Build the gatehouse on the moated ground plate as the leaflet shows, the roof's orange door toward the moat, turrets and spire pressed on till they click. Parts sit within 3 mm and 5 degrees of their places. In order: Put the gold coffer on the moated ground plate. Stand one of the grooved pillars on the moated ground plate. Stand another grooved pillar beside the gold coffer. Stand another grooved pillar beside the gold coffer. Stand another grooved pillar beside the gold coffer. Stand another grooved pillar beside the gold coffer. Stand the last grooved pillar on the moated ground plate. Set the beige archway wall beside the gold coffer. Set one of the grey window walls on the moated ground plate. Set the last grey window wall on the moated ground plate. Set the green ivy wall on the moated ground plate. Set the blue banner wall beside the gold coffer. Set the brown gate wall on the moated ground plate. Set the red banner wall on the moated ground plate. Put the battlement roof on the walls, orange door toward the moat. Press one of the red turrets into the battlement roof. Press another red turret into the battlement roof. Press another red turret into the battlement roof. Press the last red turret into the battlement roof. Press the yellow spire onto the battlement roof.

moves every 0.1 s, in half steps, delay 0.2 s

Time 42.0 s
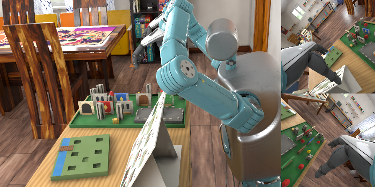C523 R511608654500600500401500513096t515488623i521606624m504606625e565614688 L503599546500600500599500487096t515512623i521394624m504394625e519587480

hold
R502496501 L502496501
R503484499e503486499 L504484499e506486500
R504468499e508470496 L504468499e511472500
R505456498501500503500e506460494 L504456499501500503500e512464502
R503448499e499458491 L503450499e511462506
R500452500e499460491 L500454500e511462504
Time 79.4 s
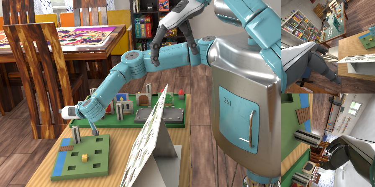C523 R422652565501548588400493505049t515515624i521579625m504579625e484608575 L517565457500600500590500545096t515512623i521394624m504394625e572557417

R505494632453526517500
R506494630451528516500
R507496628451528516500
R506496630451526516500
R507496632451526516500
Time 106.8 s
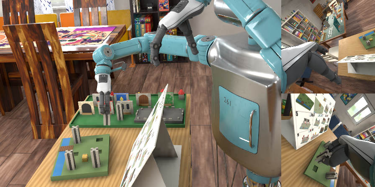C523 R453644547493599491500491400021t515530624i521565625m504566625e507602627 L517565457500600500590500545096t515512623i521394624m504394625e572557417

R474558442
R486558474499500504500
R495544492
R498528499
R499516502
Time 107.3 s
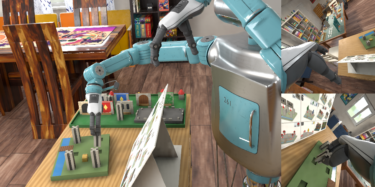C523 R446657530491599489501489401021t515530624i521565625m504566625e495608612 L517565457500600500590500545096t515512623i521394624m504394625e572557417

R500508500
R500504500
hold
hold
hold
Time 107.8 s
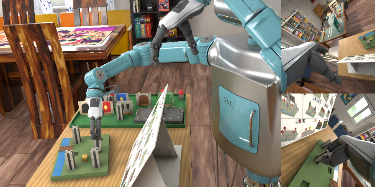C523 R446660530491599489501489401021t515530624i521565625m504566625e495609611 L517565457500600500590500545096t515512623i521394624m504394625e572557417

hold
R498502499
R496506499499500497500
R496508499498500495500
R500508500
R502508501
R505504504
R503504503
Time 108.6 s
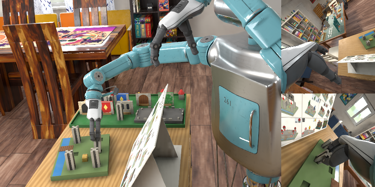C523 R446661530493599488501488401021t515530624i521565625m504566625e495610610 L517565457500600500590500545096t515512623i521394624m504394625e572557417

R500506500503500499500
R497506497506500496500
R494506494509500493500
R491506490512500490500e482492468
R491506490512500490500e481490465
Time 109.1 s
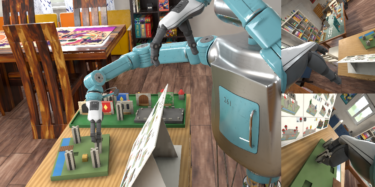C523 R446663530494599490501490401021t515530624i521565625m504566625e495611610 L517565457500600500590500545096t515512623i521394624m504394625e572557417

R492504493510500491500
R497506497506500494500
R499506497
R500506500
hold
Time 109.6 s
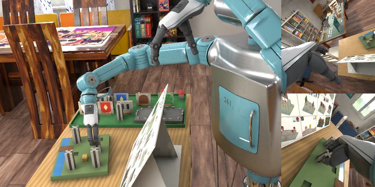C523 R445664528503600499501498400021t515530624i521565625m504566625e491610602 L517565457500600500590500545096t515512623i521394624m504394625e572557417

R500500500
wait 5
R500500500t502508498i499495498m500497499
Rt501503499i500498499m500499499
R500498500t500499500i500501500m500501500
R500494500
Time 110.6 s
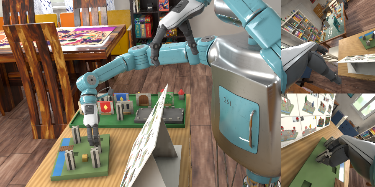C523 R444664528503600499501499400021t516529624i521565625m504566625e491609602 L517565457500600500590500545096t515512623i521394624m504394625e572557417

R500480500t500498500i500502500m500502500
R501462504t500498500i500502500m500503500
R507446532t500494500i500506500m500505500
R517440566500502500500t500490500i500510500m500510500
R524456598500506500500t500488500i500511500m500510500
